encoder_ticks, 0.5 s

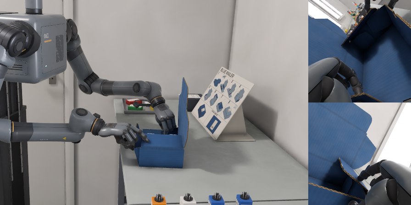R joints -19 22 -36 111 -62 -34 89, 486 -116 70, 59 14 -80, 81 -16 57, 21, tips 23 34 121, 28 100 124, 6 44 75, -13 40 66. L joints 10 27 -24 104 44 -51 -37, 579 114 42, 33 -6 -94, -48 85 -22, 0, tips 15 -30 108, 24 -44 105, 6 -45 63, -14 -43 56. Torso joints 747. Base. Camera 763 -1370 600, -16 95 -27, 98 18 5
1834,2304,1643,3315,1342,1656,3062,21,23,34,121,28,100,124,6,44,75,-13,40,66,2162,2350,1772,3229,2544,1472,1627,0,15,-30,108,24,-44,105,6,-45,63,-14,-43,56,747,0,0,2048

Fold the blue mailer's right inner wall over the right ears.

1835,2305,1642,3316,1347,1655,3057,24,23,30,122,28,97,125,6,44,74,-13,40,66,2162,2350,1771,3230,2542,1472,1629,0,19,-45,99,23,-32,96,6,-45,63,-13,-43,56,747,0,0,2048
